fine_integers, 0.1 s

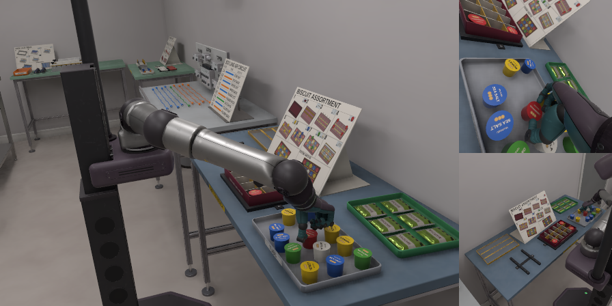R 409 -526 883, 0 0 -100, 82 57 0, 22, tips 16 20 106, 17 71 107, 6 43 73, -10 40 65, -21 39 59. Base. Camera -22 -1389 1460, 25 91 -34, 95 -29 -7
40861,-52558,88280,14504,27847,35,2225,1649,2014,10630,1676,7136,10717,625,4343,7345,-1001,4038,6545,-2136,3920,5915,0,0,0

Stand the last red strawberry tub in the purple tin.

40849,-52578,88479,14505,27846,36,659,1650,2284,10600,1728,6819,10660,625,4339,7094,-1002,4037,6286,-2085,3918,5623,-2,-1,0
